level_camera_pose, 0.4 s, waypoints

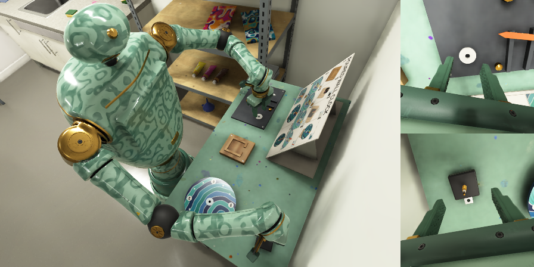R 62 823 142, -1 100 1, -93 -1 37, 76. L 122 848 673, 1 100 0, 80 -1 60, 45. Base. Camera 903, -15 82 56, 98 18 0
R515706286499600501407499537076 L531712418501600500580499560045 B500500500

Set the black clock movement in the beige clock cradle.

R516720285499600500407499537076 L530721419
